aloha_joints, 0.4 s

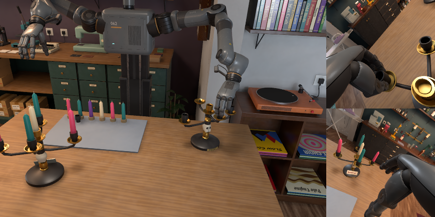R joints 47 119 -44 139 74 -41 66, 519 -302 1254, 15 13 -98, 99 -8 14, 96, tips 17 -13 122, 29 106 123, 6 107 125, -18 107 121. L joints 82 94 -105 85 135 -31 -38, 580 506 1072, 4 -2 -100, -93 35 -4, 18, tips 16 -27 123, 25 -64 124, 6 -61 124, -14 -43 57. Torso joints 795. Camera 1569 350 1557, -89 -8 -44, -11 99 3
[1.430, 1.646, -1.835, 1.489, 2.354, -0.533, -0.667, 0.19, 0.016, -0.027, 0.123, 0.025, -0.064, 0.124, 0.006, -0.061, 0.124, -0.014, -0.043, 0.057, 0.817, 2.068, -0.773, 2.422, 1.285, -0.716, 1.151, 1.00, 0.017, -0.013, 0.122, 0.029, 0.106, 0.123, 0.006, 0.107, 0.125, -0.018, 0.107, 0.121, 0.795]

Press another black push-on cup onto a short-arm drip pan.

[1.385, 1.608, -1.821, 1.440, 2.403, -0.537, -0.712, 0.03, 0.022, -0.070, 0.103, 0.023, -0.043, 0.117, 0.006, -0.040, 0.114, -0.013, -0.042, 0.057, 0.817, 2.068, -0.773, 2.422, 1.286, -0.716, 1.150, 1.00, 0.017, -0.013, 0.122, 0.029, 0.106, 0.124, 0.006, 0.107, 0.125, -0.018, 0.107, 0.121, 0.794]
